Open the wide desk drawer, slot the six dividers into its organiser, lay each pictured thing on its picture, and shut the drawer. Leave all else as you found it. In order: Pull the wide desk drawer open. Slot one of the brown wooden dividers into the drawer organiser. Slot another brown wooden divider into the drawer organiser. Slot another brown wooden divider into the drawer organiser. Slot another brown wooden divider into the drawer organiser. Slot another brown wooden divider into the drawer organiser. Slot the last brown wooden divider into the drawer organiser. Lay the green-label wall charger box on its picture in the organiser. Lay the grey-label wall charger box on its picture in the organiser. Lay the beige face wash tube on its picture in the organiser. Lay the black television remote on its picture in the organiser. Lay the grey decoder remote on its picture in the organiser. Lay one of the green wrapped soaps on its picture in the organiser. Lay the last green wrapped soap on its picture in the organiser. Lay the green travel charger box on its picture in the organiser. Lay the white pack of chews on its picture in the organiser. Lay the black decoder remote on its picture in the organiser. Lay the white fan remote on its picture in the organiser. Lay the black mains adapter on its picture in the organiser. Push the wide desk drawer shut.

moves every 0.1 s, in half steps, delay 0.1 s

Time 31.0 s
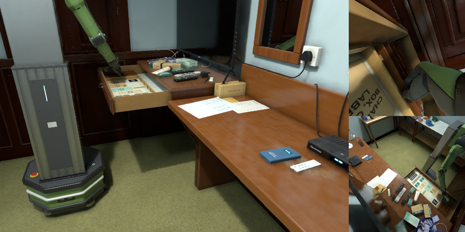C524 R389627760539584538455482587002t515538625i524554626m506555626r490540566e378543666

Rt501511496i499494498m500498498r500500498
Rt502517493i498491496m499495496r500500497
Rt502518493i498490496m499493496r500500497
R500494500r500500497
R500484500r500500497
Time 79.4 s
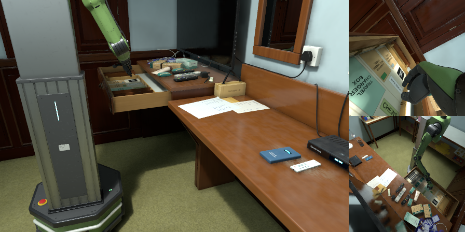C524 R420607696529589536462476590013t515533624i524561625m506561625r490540566e430544587

B570500507
B572501508
B573501510
B571501509
B570500507
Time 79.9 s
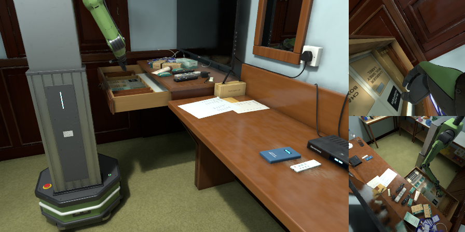C524 R404608734528589536460477588013t515533624i524561625m506561625r490540566e418544624

B567500508
B562501509
B556501509
B550500506
B542500503
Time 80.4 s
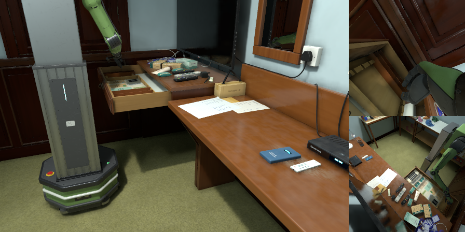C524 R389608766527589537457477587013t515533624i524561625m506561625r490540566e405545658

B533500504
B523500504
B514500502
hold
hold
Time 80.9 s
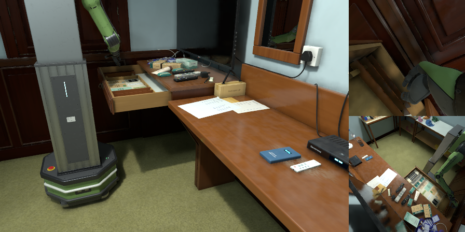C524 R383608779527589537456477587013t515533624i524561625m506561625r490540566e399545674

hold
hold
hold
R497526501499500502500
R496550500
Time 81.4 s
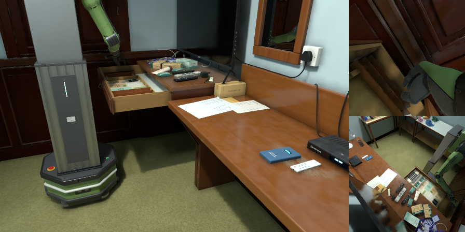C524 R383609779526589537456476587013t515533624i524561625m506561625r490540566e398545674

R494566499498500503500
R496564500
R497554498501500503500
R498538499
R500526500
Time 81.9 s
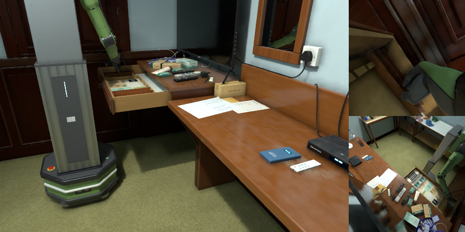C524 R382623779524590537457476587013t515533624i524561625m506561625r490540566e391546679

R500520500
R498512499
hold
hold
Rt500505500i500496500m500495500
R499500502
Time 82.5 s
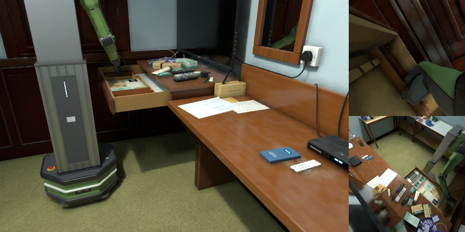C524 R382627779524590537457476587013t515533624i524561625m506561625r490540566e389546681

Ri500495500m500495500
Rt500504500i500495500m500494500
R500500500t500504500i500495500m500495500
Rt500500499i500498500m500499499
Rt501507497i499497498m500497497r500500499
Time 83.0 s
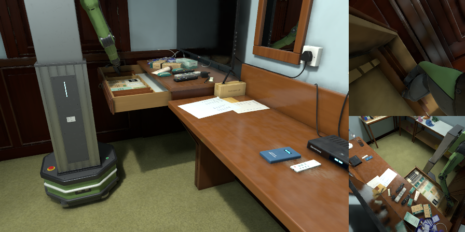C524 R382627779524590537457476587001t515538625i524555626m506554627r490540566e388546682

Rt501513495i498495497m500494496r500500497
Rt502517494i498493497m499492496
Rr500500497
Rm499492496r500500497
Ri498492497
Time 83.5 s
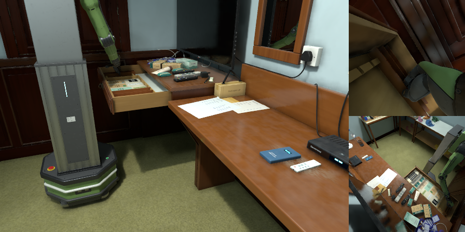C524 R382627779524590537457476587000t515540624i524554625m506554625r490540563e388546682

Rr500500497
hold
Rr500501497
R500492500
R500480500
R500466500r500501499
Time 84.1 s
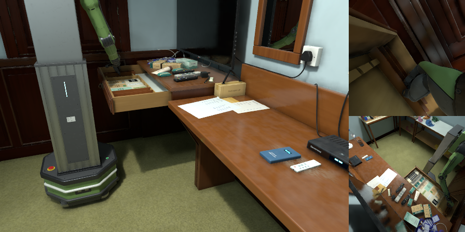C524 R382626779524590537457476587000t515540624i523554625m506554625r490541557e389546681

R501458498
R503446499499500497500
R501436498t501515494r500501499
R501422498501500498500
R506412494500500496500
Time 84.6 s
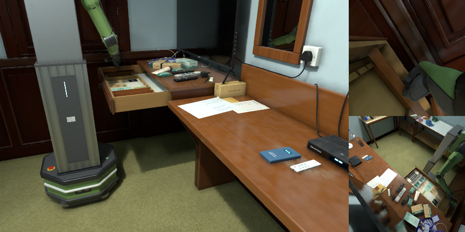C524 R382612779525589537457477587000t515540624i523554625m506554625r490543556e395546675

R507406488499502495500
R505408480499502495500
R502420476499500495500
R501440475499500495500
R499462481
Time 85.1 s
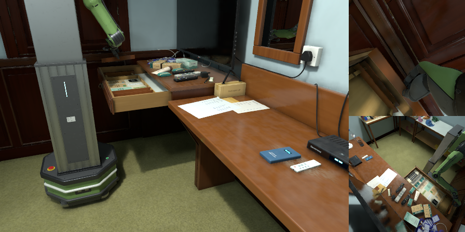C524 R384590774530588536456479588000t515540624i523554625m506554625r490543556e408541670

R498484492
hold
hold
hold
hold
B494500499
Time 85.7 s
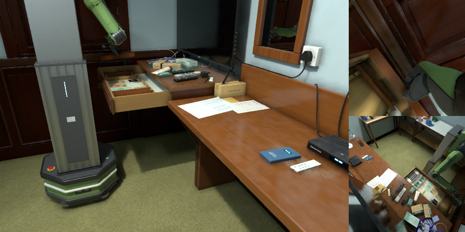C524 R383587772531588535456480588000t515540624i523554625m506554625r490543556e411539668

B484500498
B472500497
R502496492500500500500 B462500496
B452500494
B444500493
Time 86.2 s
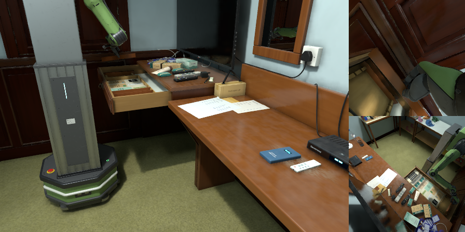C524 R388587763531588535457480588000t515540624i523554625m506554625r490543556e415539658

B438500493
B433501493
B431501492
B431501493
B433500494
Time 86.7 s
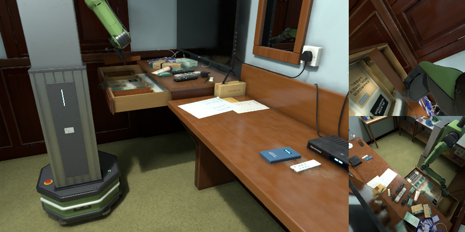C524 R403587730532588534459480589000t515540624i523554625m506554625r490543556e427539626

B436500494
B440500494
B448500493
B457500495
B467500496
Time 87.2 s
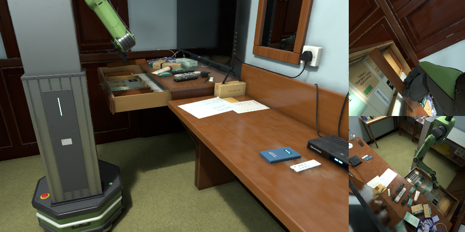C524 R416587698533588534461480590000t515540624i523554625m506554625r490543556e438539593

B478500497
B490500498
hold
hold
hold
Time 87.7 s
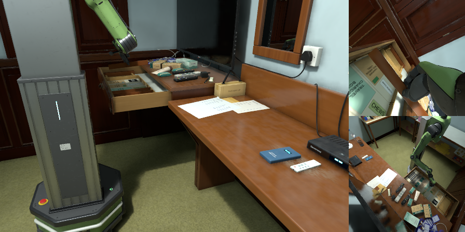C524 R420587688533588533462480590000t515540624i523554625m506554625r490543556e441539583

hold
hold
hold
hold
R498526487498496499500
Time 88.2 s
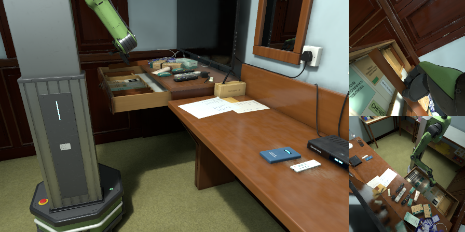C524 R420587688533588533462480590000t515540624i523554625m506554625r490543556e441539583

R498552471496494500500
R500578456494492499500
R499590453496492500500
R498594464496494502500
R499586481
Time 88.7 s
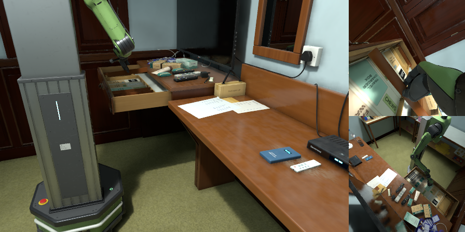C524 R420604680531590532457484589000t515540624i523554625m506554625r490543556e436542577

R500570493499498502500
R499554497
R498532499
hold
hold
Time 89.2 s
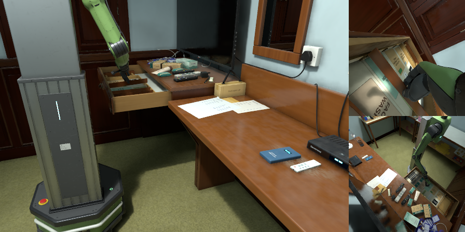C524 R420618678530590531456484588000t515540624i523554625m506554625r490543556e431545578

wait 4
R500500500
R502502501498502499500
R501504503
R499508502497502501500
R498512499
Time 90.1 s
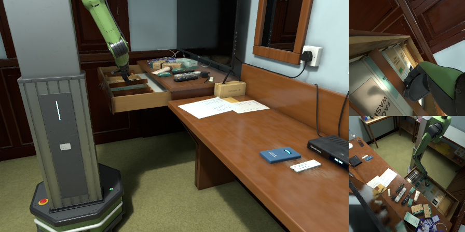C524 R420619679530590530456485589000t515540624i523554625m506554625r490543556e430545579

R498512499
R498510499
R498510499
R497510501
R497510501
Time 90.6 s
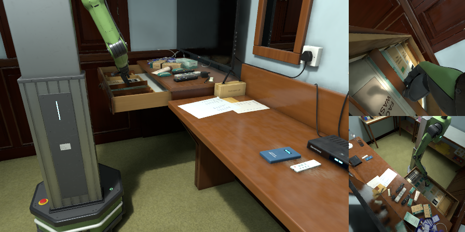C524 R420622678530591529457485589000t515540624i523554625m506554625r490543556e429546580

R500512500
R501512498
R500512500
R500512500
R500512500t501514495m500493497
